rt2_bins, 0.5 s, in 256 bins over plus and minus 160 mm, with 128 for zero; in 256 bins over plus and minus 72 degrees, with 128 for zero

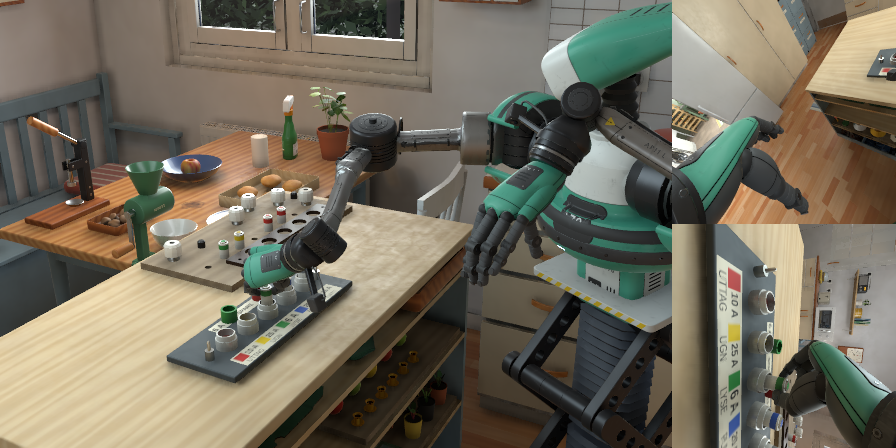R 560 -336 69, -31 -63 -71, 90 -43 -1, 8, tips 15 30 124, 15 62 125, 7 45 63, -10 43 55, -22 42 51. L 443 171 298, 0 0 -100, -100 0 0, 96, tips 15 12 123, 21 -106 124, 4 -106 125, -13 -107 122, -28 -104 102. Base. Camera 1123 884 747, -47 -80 -38, -86 52 -2

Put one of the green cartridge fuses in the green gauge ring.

0 127 128 124 128 128 128 255 128 126 129 128 130 129 128 128 128 128 128 128 128 128 128 128 128 128 128 128 128 0 128 128 128 128 128 128 128 128 128 128 128 128 128 128 128 128 128 128
